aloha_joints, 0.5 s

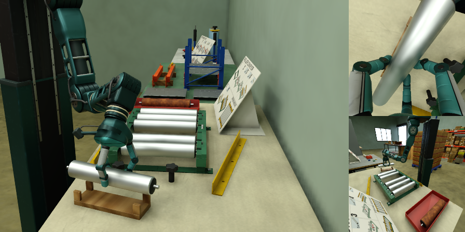R joints 16 14 103 -37 -91 -129, 450 -183 86, 1 -7 -100, -24 97 -7, 43, tips 0 -45 153, 19 11 147, -19 11 148. Torso joints 716. Base. Camera 1078 -813 551, -53 78 -32, 82 57 1
[0.275, 0.237, 1.795, -0.650, -1.590, -2.254, 0.29, 0.000, -0.045, 0.153, 0.019, 0.011, 0.147, -0.019, 0.011, 0.148, 0.716, 0.000, 0.000, 0.000]

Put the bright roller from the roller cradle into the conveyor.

[0.273, 0.241, 1.807, -0.652, -1.601, -2.263, 0.19, 0.000, -0.007, 0.139, -0.002, -0.001, 0.135, 0.002, -0.001, 0.135, 0.721, 0.000, 0.000, 0.000]
